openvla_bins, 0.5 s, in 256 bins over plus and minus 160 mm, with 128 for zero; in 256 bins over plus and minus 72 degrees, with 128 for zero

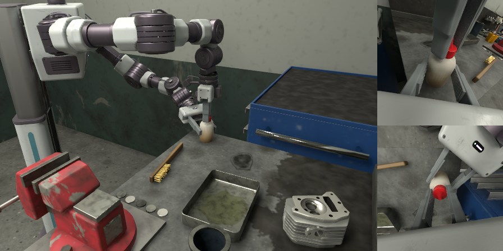R 65 -19 1005, 0 90 43, 27 -42 87, 28. L 69 20 1015, 42 60 -68, -90 19 -39, 50. Camera 1358, 0 -90 -43

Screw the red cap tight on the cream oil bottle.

127 128 128 128 75 102 95 128 128 128 128 128 128 100
